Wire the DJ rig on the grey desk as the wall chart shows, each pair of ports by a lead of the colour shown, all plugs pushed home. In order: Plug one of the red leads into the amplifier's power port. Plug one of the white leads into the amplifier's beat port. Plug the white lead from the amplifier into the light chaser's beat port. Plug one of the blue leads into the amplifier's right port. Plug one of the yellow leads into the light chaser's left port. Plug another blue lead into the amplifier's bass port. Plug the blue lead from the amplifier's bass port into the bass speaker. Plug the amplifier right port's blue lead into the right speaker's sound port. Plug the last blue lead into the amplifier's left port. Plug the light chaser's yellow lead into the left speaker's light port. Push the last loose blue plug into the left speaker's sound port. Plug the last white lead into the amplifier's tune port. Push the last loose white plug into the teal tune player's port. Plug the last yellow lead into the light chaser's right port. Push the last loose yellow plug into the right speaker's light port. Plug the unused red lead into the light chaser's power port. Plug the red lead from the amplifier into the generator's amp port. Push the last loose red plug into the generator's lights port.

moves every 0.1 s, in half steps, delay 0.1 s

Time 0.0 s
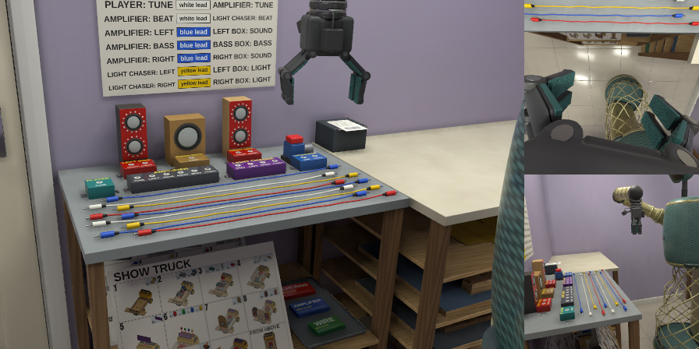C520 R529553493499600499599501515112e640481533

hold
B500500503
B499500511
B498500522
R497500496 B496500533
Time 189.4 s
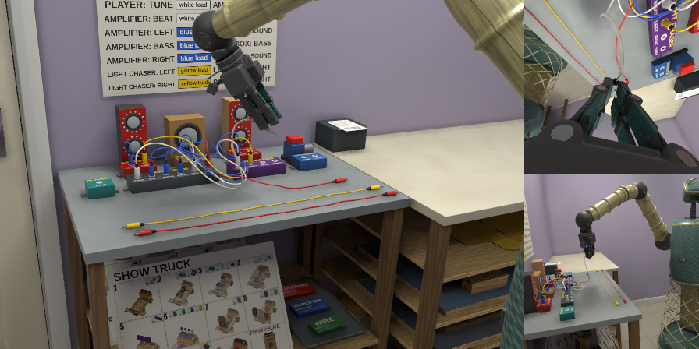C520 R504579560552585510526473593011e566487489

R404502482513520528500
R402502483513520528500
R402504483515520530500
R404504482515520530500
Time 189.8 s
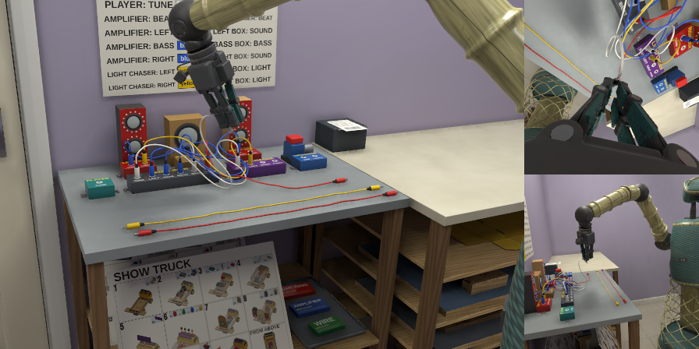C520 R482579556535593512545472585011e559491487

R403504480513520530500
R401504481513518530500
R402504483513518528500
R401506481513520528500
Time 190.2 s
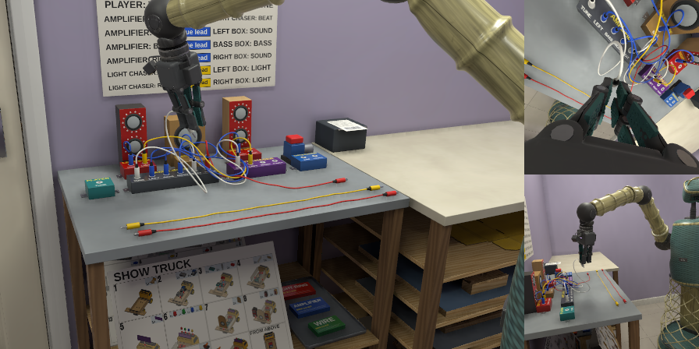C520 R461579552517597518563475574011e553497482

R400506483515520530500
R399506481515520530500
R401506481513520530500
R399508481513518530500
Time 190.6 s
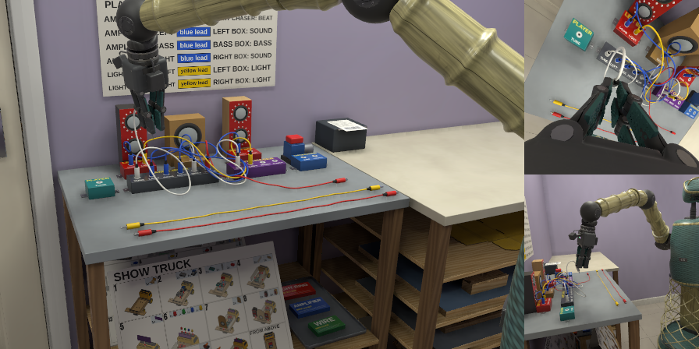C520 R439580548501597526578483561011e544505477

R402514484515518530500
R416534494515518528500
R434556505512516524500
R456564518509510517500
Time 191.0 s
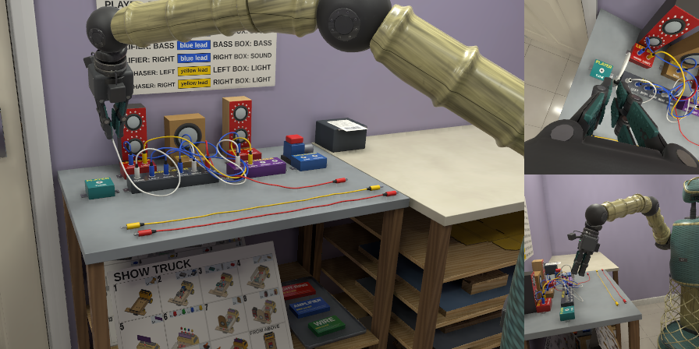C520 R419583545486592536588495547011e535516472

R473562521506506511500
R483550517
R488540512
R493522509
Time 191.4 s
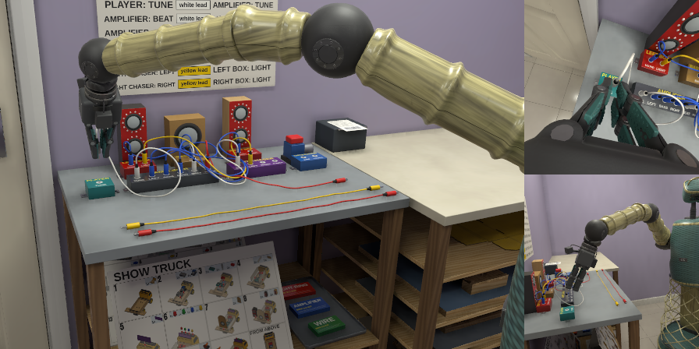C520 R412596548480589541591501542011e531526473

hold
R502498502
hold
hold
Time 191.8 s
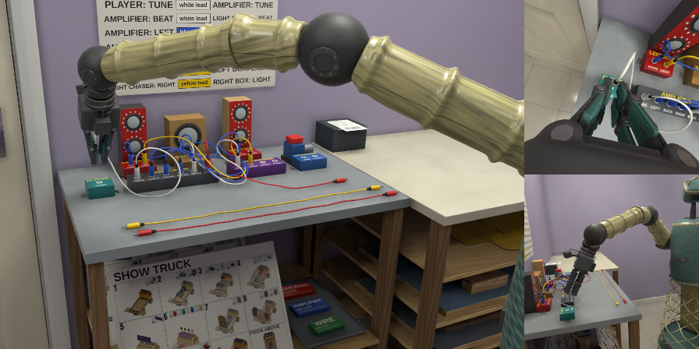C520 R411598550480589541591501542011e530528474

R502518502
R502532502
R502540502
R500538502
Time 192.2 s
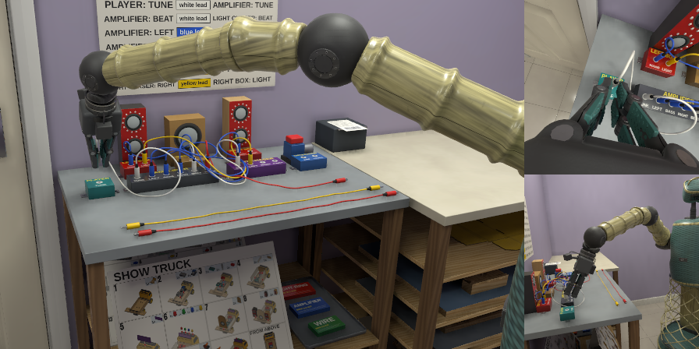C520 R411602550480589541591501542011e530529474

R500530502
R500520500
R500512498500500502500
R500510498
